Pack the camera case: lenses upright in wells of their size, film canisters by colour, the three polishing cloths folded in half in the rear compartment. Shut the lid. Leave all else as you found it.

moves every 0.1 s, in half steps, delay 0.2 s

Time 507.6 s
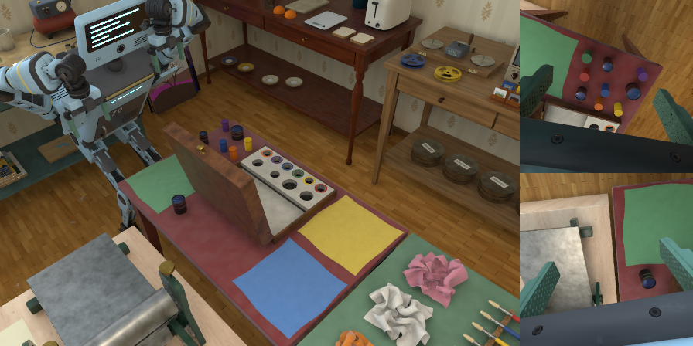C543 R345706536500600501564500577110e273670552 L400694618500600501564499577110e420675683

hold
L515498492497500497500
L535494482493500493500
L561490469489500488500
L583486457485500484500e496500490
L593484451484500482500e494498487
L597480450484500479500e492500483
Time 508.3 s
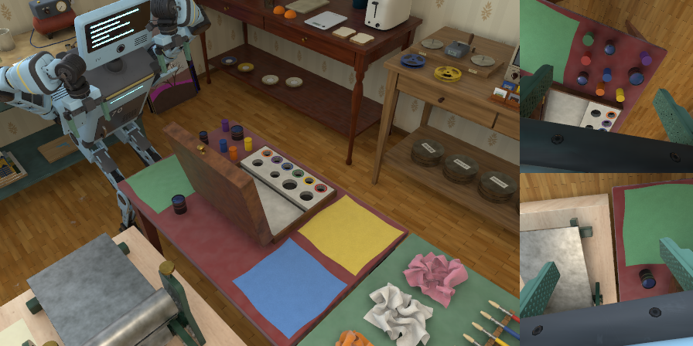C543 R345706536500600501564500577110e273670552 L410692614507600495564500577110e420676682

L599482451484500479500e494504478
L596482451484500479500e492508480
L583484457484500482500e492504480
L561488469488500487500
L538492482492500491500
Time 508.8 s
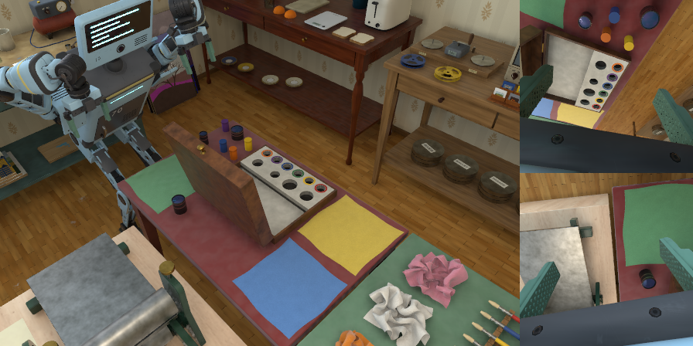C543 R345706536499600501564500577110e273670552 L436687601524595481564500577110e418676677

hold
hold
hold
L500500500
hold
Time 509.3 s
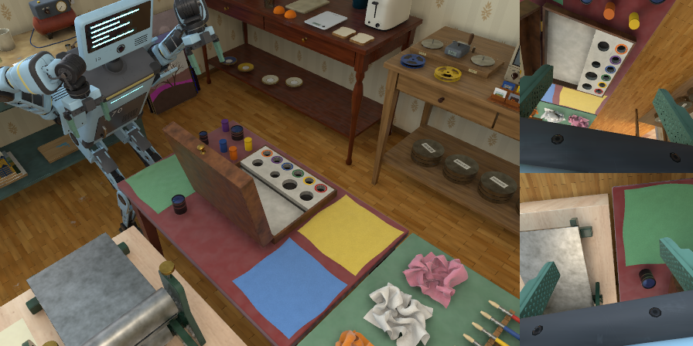C543 R345706536500600501564500577110e273670553 L442686597529593476564500577110e417677675

R499498499
R494498497499502499500
R489496494500502497500
R486492491499504496500e483498505
R484490488499504496500e480496508
R481490488499504493500e476498506
R477490486499506493500e470502506
